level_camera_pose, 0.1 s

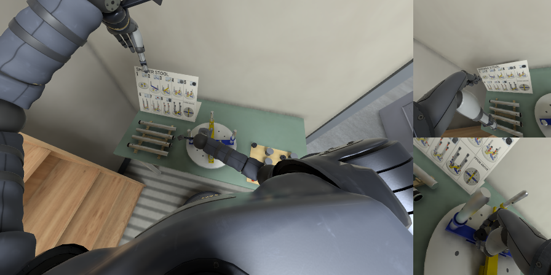R -26 747 379, 0 100 0, 13 0 99, 13, tips 10 27 124, 16 68 125, 7 43 64, -10 41 58, -21 41 52. L -211 280 447, 0 100 0, 34 0 -94, 96, tips 15 12 123, 21 -106 124, 4 -106 125, -13 -107 122, -28 -104 102. Base. Head -20 62. Camera 819, 0 88 47, 100 0 0
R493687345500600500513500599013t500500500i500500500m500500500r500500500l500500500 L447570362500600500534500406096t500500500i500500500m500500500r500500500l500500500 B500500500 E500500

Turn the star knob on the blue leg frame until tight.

R494687344500600500523500597000t513538482i507460480m500501499 L447570361500600500534500406096 E501500
